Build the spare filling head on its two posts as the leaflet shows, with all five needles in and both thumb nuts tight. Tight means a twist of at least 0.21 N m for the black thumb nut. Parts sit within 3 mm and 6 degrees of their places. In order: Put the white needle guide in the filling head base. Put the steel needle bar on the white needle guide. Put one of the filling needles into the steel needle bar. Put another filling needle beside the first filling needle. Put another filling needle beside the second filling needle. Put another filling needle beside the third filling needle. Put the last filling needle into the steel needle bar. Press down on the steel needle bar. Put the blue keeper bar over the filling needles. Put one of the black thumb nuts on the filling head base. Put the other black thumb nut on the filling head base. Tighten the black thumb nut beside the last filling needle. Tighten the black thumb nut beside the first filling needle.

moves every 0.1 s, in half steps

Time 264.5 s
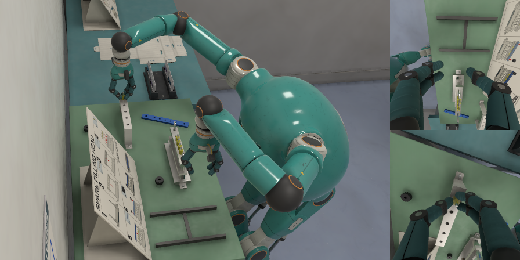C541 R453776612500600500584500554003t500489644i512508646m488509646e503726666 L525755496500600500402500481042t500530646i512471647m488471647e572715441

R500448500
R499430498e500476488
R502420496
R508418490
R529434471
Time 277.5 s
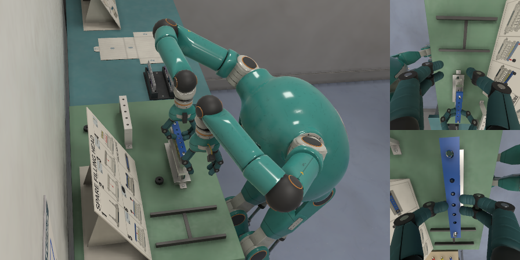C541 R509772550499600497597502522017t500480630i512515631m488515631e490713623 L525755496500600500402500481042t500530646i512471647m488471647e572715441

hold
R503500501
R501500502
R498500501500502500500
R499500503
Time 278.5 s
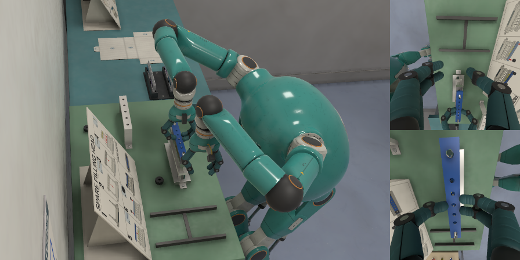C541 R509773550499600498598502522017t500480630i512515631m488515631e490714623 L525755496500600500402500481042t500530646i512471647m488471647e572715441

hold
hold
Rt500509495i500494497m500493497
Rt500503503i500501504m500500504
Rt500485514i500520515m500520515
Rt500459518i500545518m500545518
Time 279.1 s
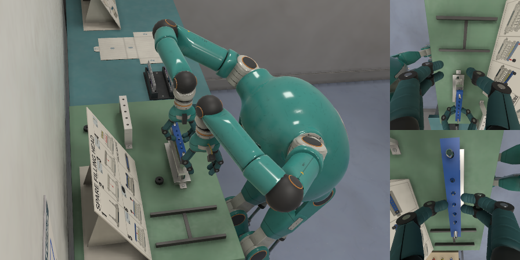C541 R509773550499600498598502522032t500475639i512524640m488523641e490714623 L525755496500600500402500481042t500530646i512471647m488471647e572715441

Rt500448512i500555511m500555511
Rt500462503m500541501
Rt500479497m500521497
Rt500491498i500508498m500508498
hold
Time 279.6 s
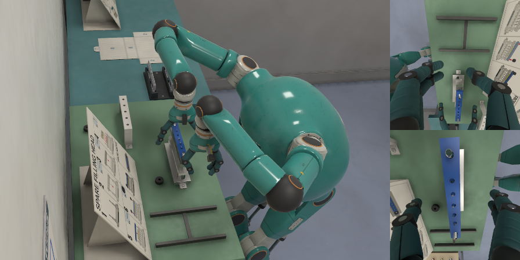C541 R509774550499600498598502522126t500426646i512573647m488573647e490714623 L525755496500600500402500481042t500530646i512471647m488471647e572715441

R500496500t500503500i500496500m500496500 L498502501500502500500
R500478500500498500500t500512500i500488500m500488500 L489508509500510500500
R496458500500494500500 L478514521500518500500
R479454508500484500500t500510499i500490499m500490499 L465522531500528500500
R458464516500472500500t500507499i500489499m500490499 L456528539500534500500
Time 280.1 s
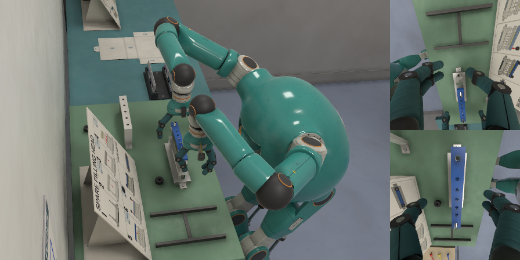C541 R506765551499600497595502530104t500439646i512560647m488560647e491712625 L519759500500600500400500497042t500530646i512471647m488471647e567717444

R440476525502464499500t500506500i500489500m500489500 L452532541500536500500
R429486529503462501500t500505500i500488500m500488500 L452530541500536500500
R423494531501464502500t500506500i500487500m500487500 L454530540501538502500
R418498534501464502500t500507500i500488500m500488500 L454530540501538502500
R413502534501462502500t500508500i500488500m500488500 L454532540500536500500
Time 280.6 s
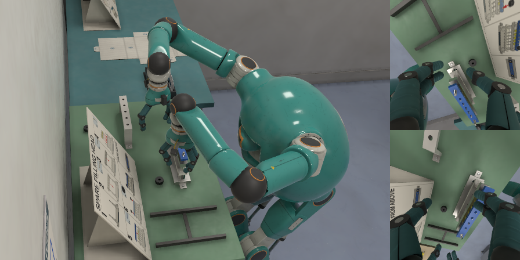C541 R486763559500600498580501561077t500448646i512542646m488542647e490717633 L507767512500600500405500531042t500530646i512471647m488471647e552722453

R413502534501462502500t500509500i500488500m500488500e500514523 L452532541500536500500e457514538
R413502534501462502500t500509500i500489500m500488500e500512519 L456532539501538502500
R416500535501462502500t500509500i500495500m500495500e498512513 L459532537501538502500
R415502533501462502500t500509500i500495500m500495500 L462536533501536502500
R413504534501462502500t500511500 L467542530500536500500
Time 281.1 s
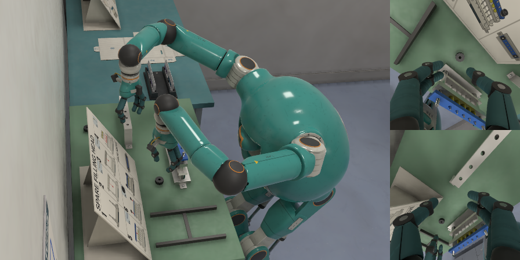C541 R463763569501600499554501584053t500461646i512531647m488531647e490721637 L495776521501600500421501562042t500530646i512471647m488471647e542727463

R413502534501462502500t500501500i500499500m500499500 L478540521501532502500
R416502535501464502500t500504499i500495499m500495499 L488538512501524502500
R418502534501464502500t500504500i500499500m500499500 L495536503501514502500
R418504534501462502500t500505500i500498500m500498500 L498532501
R421510532501462502500t500509498i500495499m500495499 L500520500
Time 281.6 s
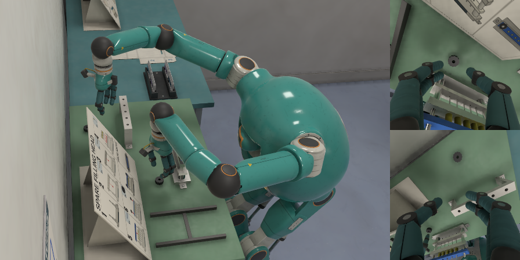C541 R440764578501600499522501598043t500468646i512528646m488528646e488724634 L493786524500600500432500573042t500530646i512471647m488471647e538733465

R426516529501462502500t500502500i500500501m500499500
R434524526502462503500t500501500i500502500m500502500
R444532523502462503500
R455544518501462502500
R466554514501462502500i500501500
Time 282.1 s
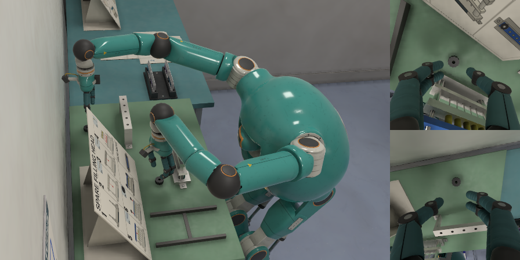C541 R425773585501600500487500599041t500470645i512529646m488528646e485729626 L493786524500600500432500573042t500530646i512471647m488471647e538733465

R479558508501468502500
R490554504499476503500
R497546499498486501500
R500534500
R502518499
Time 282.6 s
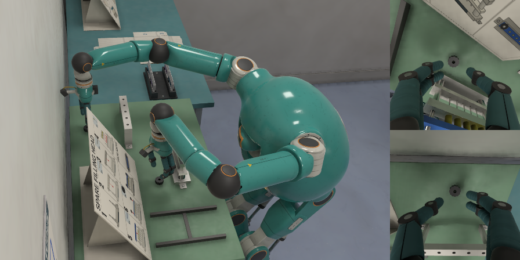C541 R423785585500600500472500596042t500470645i512529646m488529646e484735627 L493786524500600500432500573042t500530646i512471647m488471647e538733465

R500506500
hold
hold
R501518497 L502520499
R500536496 L503538501
R500544496 L503544501
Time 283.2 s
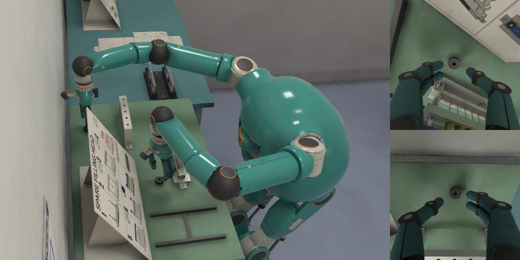C541 R423789585500600500472500596042t500470645i512529646m488529646e484737627 L493790524500600500432500573042t500530646i512471647m488471647e538736464

R499538498 L500538500
R501534502 L500536500
R501530502 L500530500
R500518500 L500518500
hold
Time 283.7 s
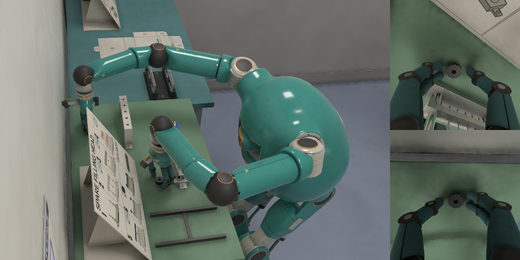C541 R423797585500600500472500596042t500470645i512529646m488529646e484741628 L493798524500600500432500573042t500530646i512471647m488471647e538740464

hold
hold
Rt500505500i500495500m500496500 Lt500494500i500505500m500505500
hold
Rt500505500m500496500 Lt500494500i500505500m500505500
Rt500505500i500495500m500496500 Lt500494500i500505500m500505500
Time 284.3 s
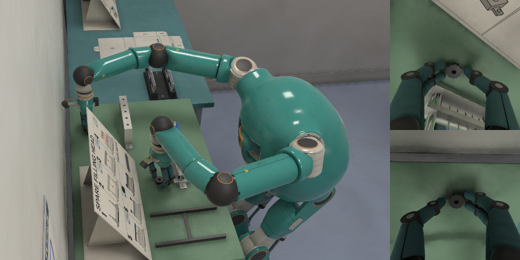C541 R423797585500600500472500596033t500474645i512525646m488525646e484741628 L493798524500600500432500573033t500525646i512475647m488475647e538740464

Rt500505500i500496500m500496500 Lt500494500i500505500m500505500
Rt500505500i500496500m500496500 Lt500494500i500505500m500505500
Rt500505500i500495500m500496500 Lt500494500i500505500m500505500
Rt500502500m500496500 Lt500499500i500501500m500505500
Rt500499500i500501500m500496500 Lt500493497i500505498m500505498
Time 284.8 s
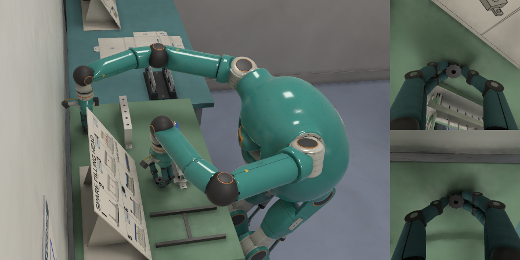C541 R423797585500600500472500596024t500479646i512520647m488520646e484741628 L493798524500600500432500573023t500520646i512479647m488480647e538740464

Rt500506498i500496499m500497499 Lt500482492i500514495m500513495
Rt500519492i500487495m500489496 Lt500471485i500522491m500521491
Rt500524490i500483494m500485495 Lt500470484i500524490m500523490
R500488500500498500500t500521491i500483494m500485495 L500490500500498500500
R503468501500496500500m500484494 L500472500500496500500
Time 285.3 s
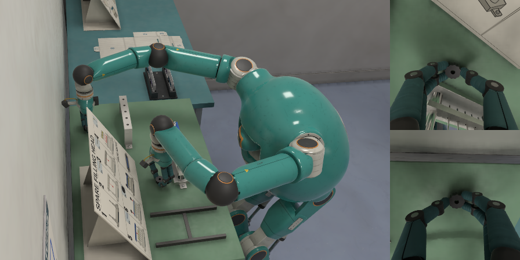C541 R423796585500600500471500596020t500482645i512520646m488519646e484741628 L493797524500600500431500573019t500517645i512480646m488481646e538740464

R515450498500488500500i500482493 L500454500500486500500i500525490
R536444494500476500500 L502446499498474501500
R556446489500468500500 L503442501500468500500
R570452488502464499500e512468542 L504442502499466498500
R578456485502464499500t500521491i500481493m500484494e518468541 L507442503499464498500
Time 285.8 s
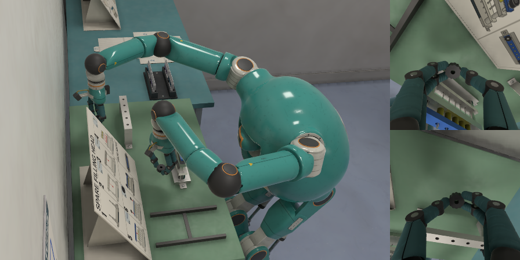C541 R436782582499600500448499585020t500482645i512520646m488519646e486733636 L494782524500600500415500553019t500517645i512480646m488481646e539732465

R582460485499464498500t500524489i500479492m500481493 L509444504500464500500
R585460485499464498500t500526487i500477491m500479492 L512448504500464500500
R587460484499464498500t500527486i500476490m500478491 L519450507500464500500
R587462484501466497500 L525452510500466500500
R587462484501466497500 L532454513499466498500
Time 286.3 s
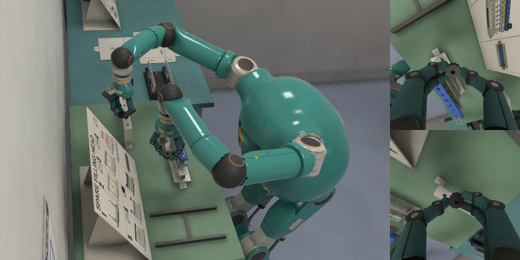C541 R459771578499600500423499564019t500483644i512519646m488518646e490728644 L499768526499600500402499522019t500517645i512480646m488481646e541724466

R586460483499464498500 L536456513499464498500e514460503
R587460484499464498500 L537456515500464500500
R587460484502464499500 L537458515500464500500
R585462485502466499500 L534464514500464500500
R584464484499466498500e506476494 L528476511500466500500
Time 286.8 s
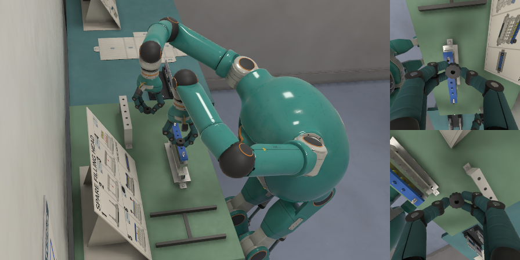C541 R482761574499600500406499535019t500483644i512519646m488518646e492723645 L509757530499600500401499488019t500517645i512480646m488481646e544714466

R584464484499464498500e505474490 L521494508499470498500
R582468485501464497500e502478485 L512508504499478498500
R576476486501464497500e500482481 L504518502500488500500
R565490488500466500500 L500516500
R550504490500470500500t500525488i500478491m500480492 L500508500t500473486m500524490
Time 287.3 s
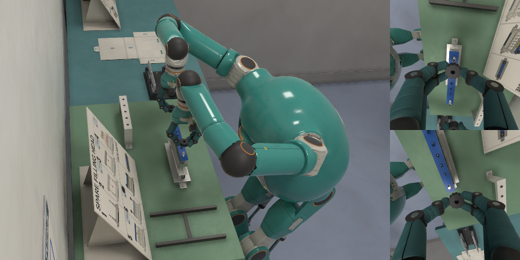C541 R502755570498600500400498502019t500483644i512519646m488518646e493717642 L511760531499600499403499474019t500517645i512480646m488481646e545713466

R532516495501478497500t500519492i500482493m500485494
R512522497
R502520499500496500500
hold
hold
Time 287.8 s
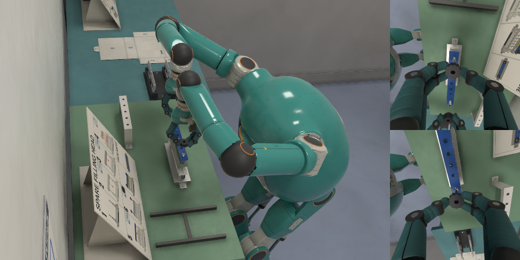C541 R505759570499600501400499494020t500482645i512519646m488518646e491719641 L511760531499600499403499474019t500517645i512480646m488481646e545713466

hold
R500516496498500501500 L500516493502500496500
R499530491497500502500 L502530487503500493500
R500532493 L503532489
R501526497 L501526494
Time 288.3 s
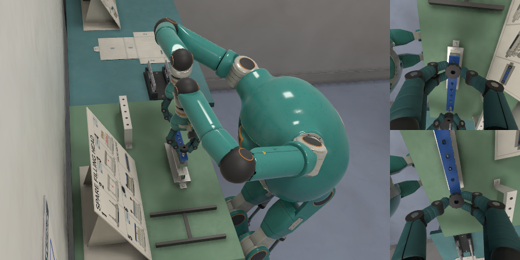C541 R505764568498600499400498494020t500482645i512519646m488518646e491721640 L511765529502600501403502474019t500517645i512480646m488481646e545716464

R500522500 L502522499
R500520500 L500518500
L500510500
hold
Rt500522490i500480492m500483493
Rt500525488i500478491m500481492
R501502502500502500500t500527486i500476490m500478491 L500502500500502500500
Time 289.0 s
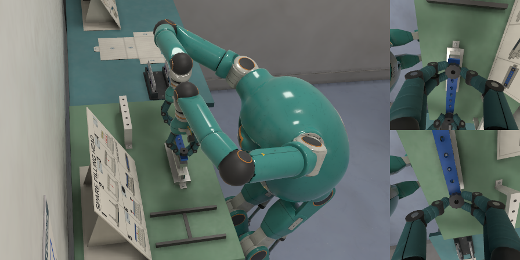C541 R505768568498600499400498494019t500482645i512519646m488518646e490723641 L511768529502600501403502474019t500517645i512480646m488481646e545718463

R500500500502514499500 L500500500499512503500
R500498500502532496500 L501498502499530506500
R499498498501562494500e505486504 L501498502500562504500
R499500498501588497500t500522490i500480492m500483493 L501500502501588502500
R499500498500600500500t500519492i500483494m500486495 L501500502500600500500
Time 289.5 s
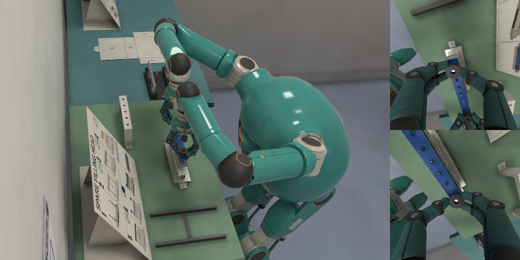C541 R505768568500600500407500537019t500482645i512519646m488518646e491720640 L511768529500600500401500516019t500517645i512481646m488481646e544720463

R499500498500604500500t500522490i500481493m500483494e508482505 L501498502498604501500
R497500499500604500500t500521490m500484494 L501498502499604503500
R497500499500604500500t500520492i500483494m500486495 L501500502501604502500e494518499
R496500500500604500500t500523490i500481493m500484494 L501500502501604502500
R496500500499604498500t500522490i500482493e509482504 L501500502500604500500e500502500
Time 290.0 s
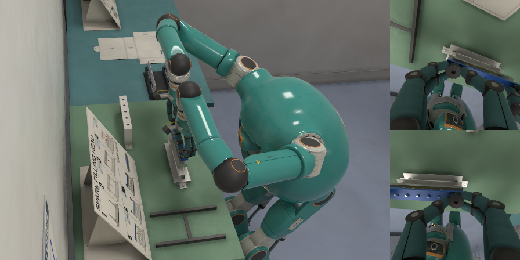C541 R504767568500600500477500597020t500481645i512519646m488518646e493716641 L512768530500600500458500591019t500517645i512481646m488481646e541726463

R496500500499604498500t500523489i500481493 L501500502500604500500e505490497
R497500502500604500500t500526487i500479491m500481492 L503500501500604500500
R495500503500604500500t500528485i500477490m500479491 L502500499503604501500e500512496
R495500503500606500500e510482505 L500500500502606499500e505498497
R495500503502604499500 L500498500500604500500
